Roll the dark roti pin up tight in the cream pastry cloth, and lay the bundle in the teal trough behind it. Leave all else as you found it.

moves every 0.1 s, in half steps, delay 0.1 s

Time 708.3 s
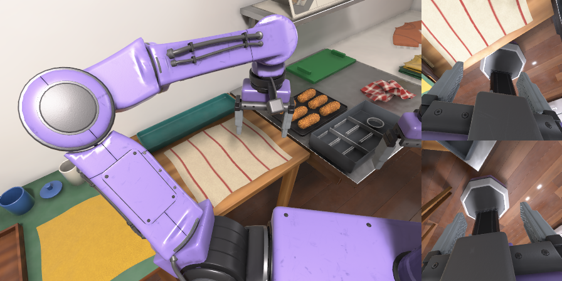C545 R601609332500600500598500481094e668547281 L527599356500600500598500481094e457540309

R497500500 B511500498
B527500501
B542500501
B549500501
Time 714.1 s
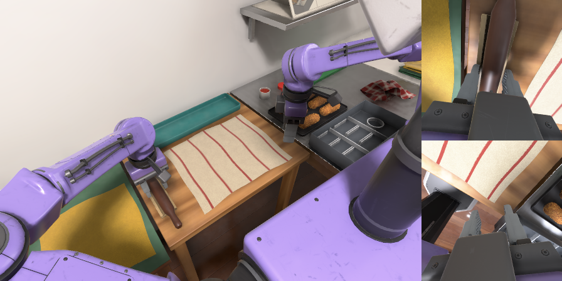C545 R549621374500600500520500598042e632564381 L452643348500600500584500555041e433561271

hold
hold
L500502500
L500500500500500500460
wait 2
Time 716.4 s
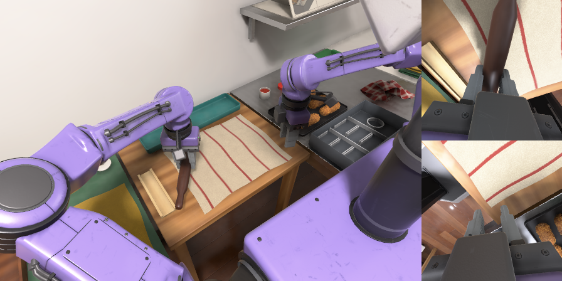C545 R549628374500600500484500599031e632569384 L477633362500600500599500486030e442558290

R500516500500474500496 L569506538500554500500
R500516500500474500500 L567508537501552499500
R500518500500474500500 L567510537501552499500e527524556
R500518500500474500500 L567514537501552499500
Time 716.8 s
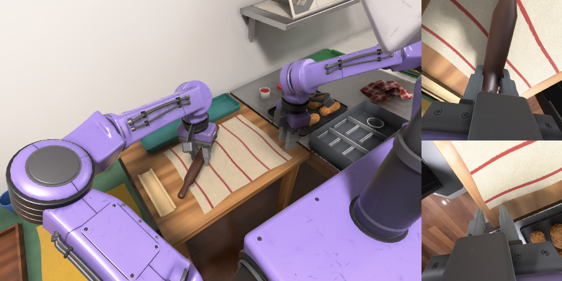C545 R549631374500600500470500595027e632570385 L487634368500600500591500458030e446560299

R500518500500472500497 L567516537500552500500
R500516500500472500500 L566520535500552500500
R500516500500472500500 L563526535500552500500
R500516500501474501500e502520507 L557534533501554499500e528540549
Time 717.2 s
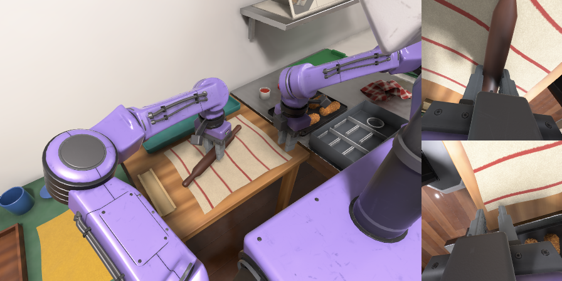C545 R549633374500600500456500590024e631572386 L498637374500600499576500435030e451565308

R501516499500476500500 L549542527501550499500e522544543
R500512500500482500500 L533536518501538499500e513536529
R500508500500490500497 Le506524517
R500502500500496500497
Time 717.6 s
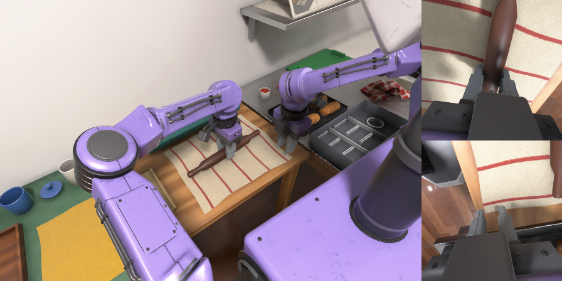C545 R549636374500600500446500584024e631575387 L505643378500600499557499418030e454570314

hold
hold
hold
hold
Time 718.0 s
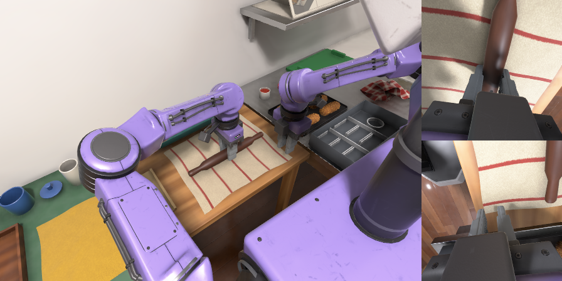C545 R549636374500600500445500583021e631575387 L505644378500600500555500417030e454571314

hold
L501502499
L501506499
hold
L500506500501500501512
hold
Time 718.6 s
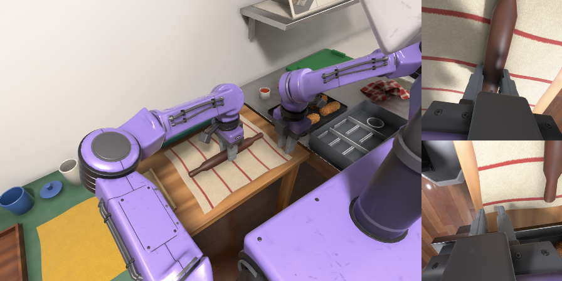C545 R549636374500600500445500584021e631575387 L505644378500600500555500417034e454571314

L500502500
hold
L500496500
L500470500
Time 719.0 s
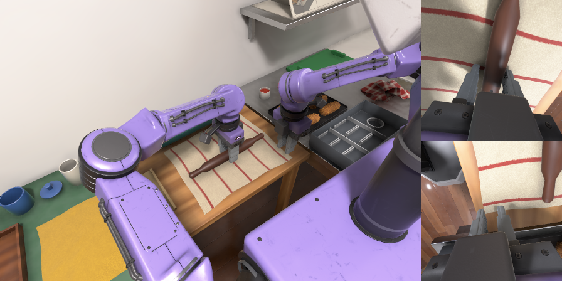C545 R549636374500600500445500584021e631575387 L505645378500600501555501417042e454571314

L498442493500500500495
L485432461
L470442421500500500495e452462435
L456466386e430470411
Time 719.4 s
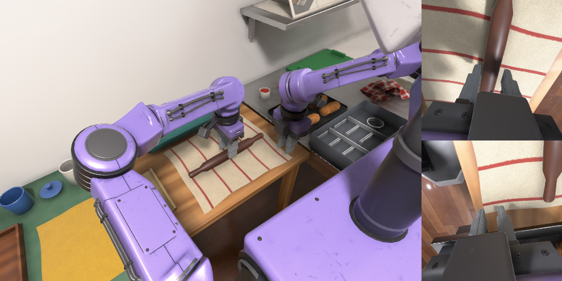C545 R549636374500600500445500584021e632575387 L504636374500600501555501417032e452566309

L448486367499500499495e421482397
L446498360e423490387
L446506357497500500495e425502381
L447508355
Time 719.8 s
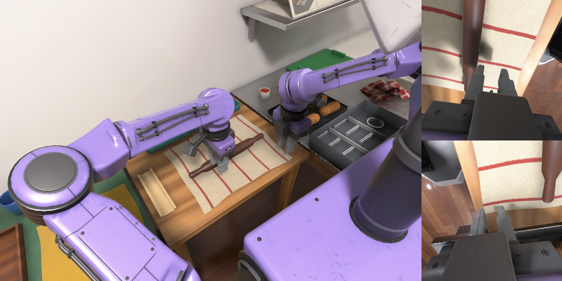C545 R549636374500600500445500583021e632575387 L496634354500600501555501417022e440563293

L449510363
L462508398
L479506438
R500500500
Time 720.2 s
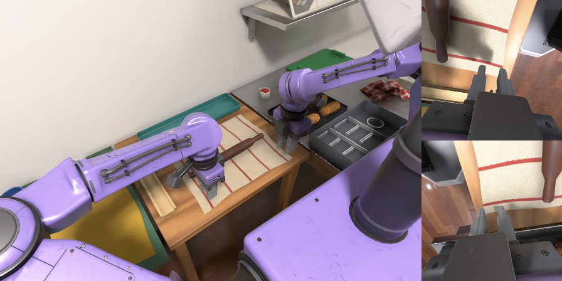C545 R549636374500600500445500584021e632575387 L489635336500600501555501417022e432565276

hold
R500500500
hold
hold
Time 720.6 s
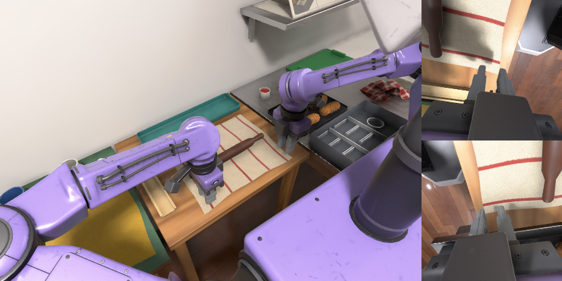C545 R549636374500600500445500584021e631575387 L489636335500600500555500417022e432565276

hold
R500532497 L499532499
R497560494 L498560496
R497574494 L500574494e489536517
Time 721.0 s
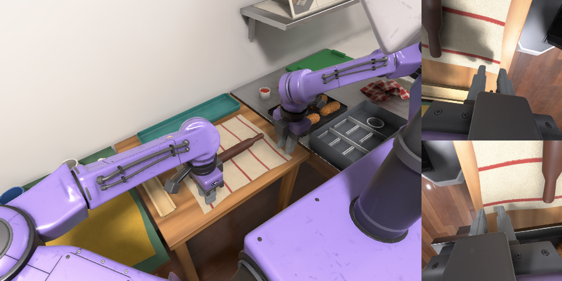C545 R549639374500600500445500584021e631576387 L489639335500600500555500417022e432566276

R497564497 L500564497
R500540497 L501540499
R501520499499498501495 L501520499500500500494
L500510500
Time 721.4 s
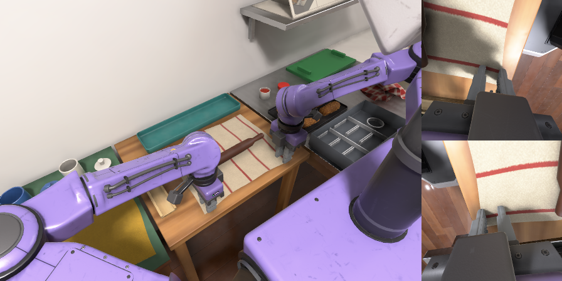C545 R548646373500600500445500583016e630578388 L489646335500600500555500417017e431570278

R499510504500500500494 L497510503499500499494
R497510506 L496510504
R497510506500500500497 L494510506500500500496
R496510507
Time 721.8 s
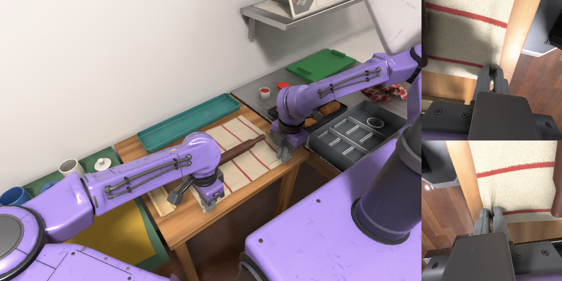C545 R548646373500600500445500583006e630578389 L489646335500600500555500417005e431570278

R496510507499500499495 L494510506500500500495
R495510509 L495510509
hold
R496510507500500500500
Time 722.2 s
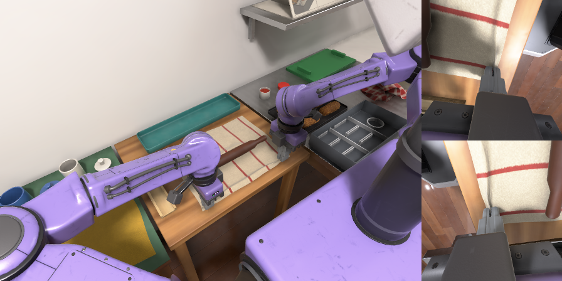C545 R548646374500600500445500583002e629578389 L489646335500600500555500417002e431570279

L494510506
hold
L496510504
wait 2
R491480519 L489482514
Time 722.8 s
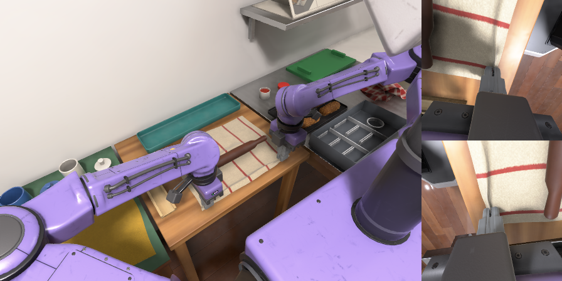C545 R548646374500600500444500583002e629578389 L489646336500600500555500417002e431570279

R482452536 L478454529
R466428559e483476500 L462428552
R456418572 L452418568
R447432585 L442432580e510488518
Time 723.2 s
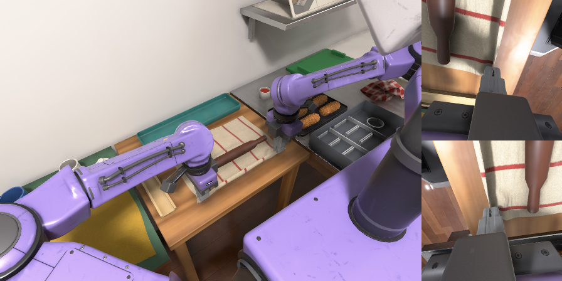C545 R544638381500600500445500583002e627575389 L484638342500600500555500417002e432567278

R441454596 L434454592e511498532
R440482598 L433484596e508510541
R444508590 L437508592e508518547
R455530570 L449530573
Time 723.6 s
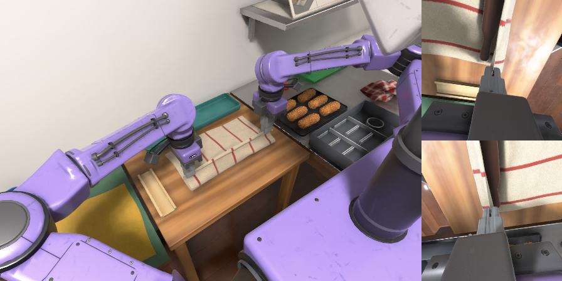C545 R534633395500600499445501583002e618573391 L475633356501600500555499417002e433568283

R470546549 L464546552
R484554526 L482554527
R495554509 L495554509
R500540500 L503540497
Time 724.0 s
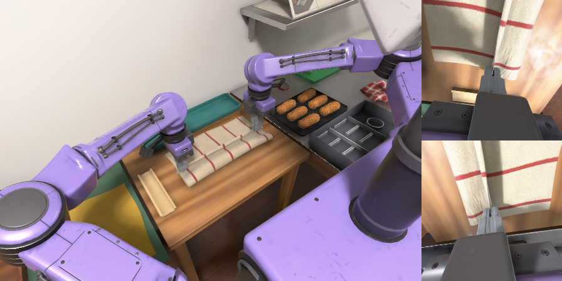C545 R530640401500600499445501583002e614576393 L470640362501600500555499417002e434571288

R501524499501500501512 L504524493501500501512
R499510501 L501510499
R496500507 L497500503
R495494509 L496494507
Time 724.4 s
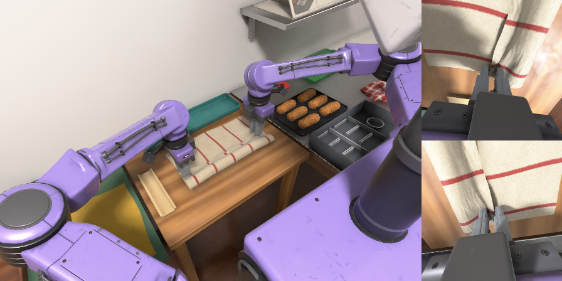C545 R530643401500600500445500583014e614578393 L471643362500600500555500417014e434572288

R494490506500502500506 L497490506500498500506
R494474497500514500500e496492499 L506474503500486500500
R495458487500526500504 L518458501500474500504e511476503
R492452470500538500500 L535450498500464500500
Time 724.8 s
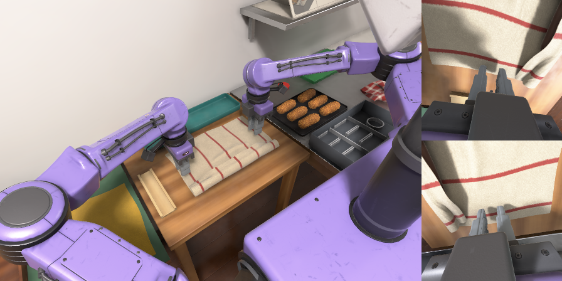C545 R529639401500600500449500586024e613576393 L471640363500600500560500420024e434570288

R489458456500542500504 L552456497500458500504
R485472444500544500500 L565472496500456500500
R482484438500544500504 L572486497500456500504
R480496434499544499500 L576498498500456500500
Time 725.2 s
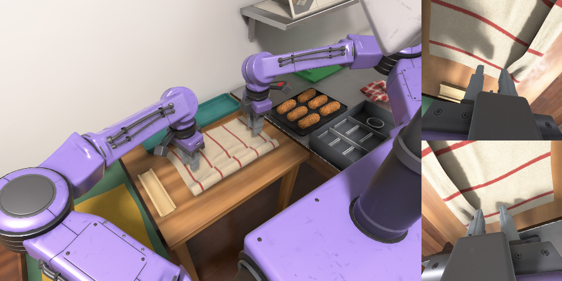C545 R527634394499600500470499595032e611571391 L480634362500600500576500435032e438564291

R482504433499544499504 L576504498500456500504e535472533
R480508431500544500500 L576510498499456499500e536476535
R482514435500542500500 L572514497499458499500e535480533
R485522452500532500500 L552522497500468500500e526490528
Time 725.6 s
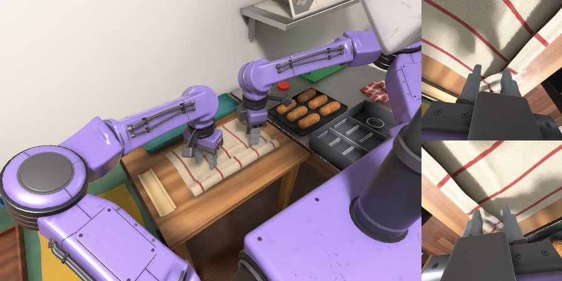C545 R524635384500600500493500600036e607566390 L491635362500600500589500455036e444560296

R491528472 L532528498e515500519
R496524490 L513526498e503506511
Le499506504
R500508500 L500506500
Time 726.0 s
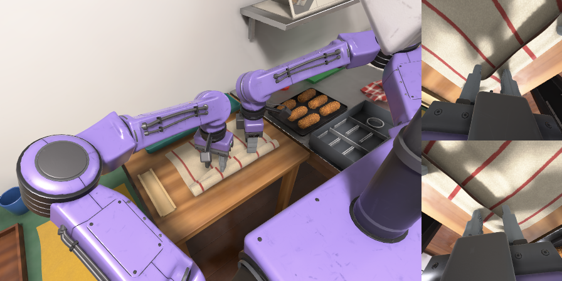C545 R523638380500600500501500600036e605566390 L495638362499600500593501462035e446560298

hold
hold
hold
R484502526 L482504527
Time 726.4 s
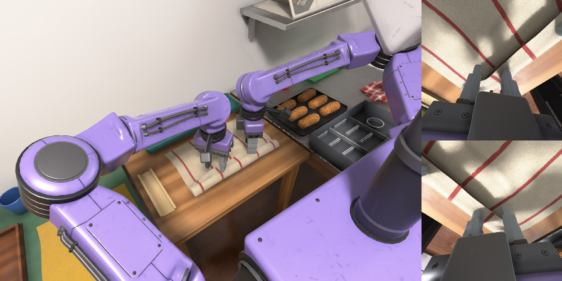C545 R523638380500600500501500600036e605566390 L496638362500600500593500462035e446560298

R466502553e473518508 L466504553
R447502582 L445504583
R436502599 L434504598
R434502600 L433504599e512536542
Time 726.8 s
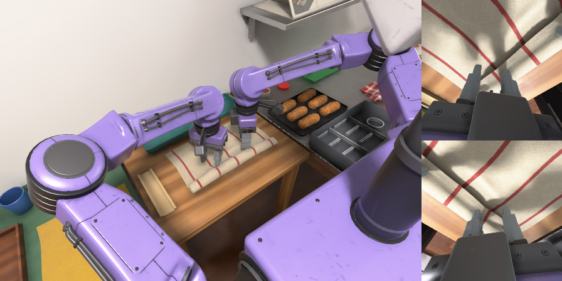C545 R517639390500600500501500600036e599568391 L489639371500600500593500462036e447563302

R441500590 L440498589
R459498563 L462486557
L485474522
R492498514 L514474480
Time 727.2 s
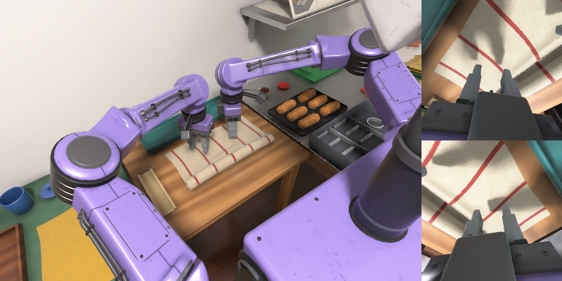C545 R509639401501600500501500600036e592570391 L482638382500600499593500462036e449566307

L533484451
L534506447
R500498500 L526522458e485500483
R503488494e508500500 L515524476e490508493
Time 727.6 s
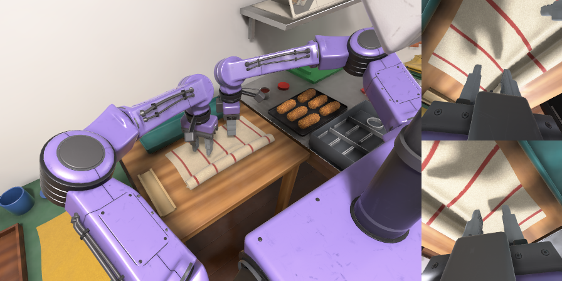C545 R509639402500600500501500600036e591570391 L487637375499600500592501462036e448563303

R510476484 Le491510497
R523476464
R534484447
R536506445
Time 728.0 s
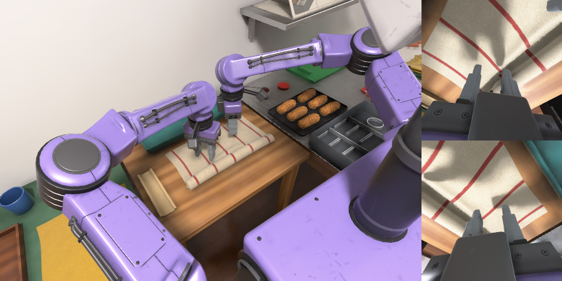C545 R512635398500600500501500600036e595569391 L487639374499600500593501462036e447564303

R526522461 L497500503
R503524497e502512504 L485500522
R478516534e478522506 L470500546
R456508566e456528505 L455500570
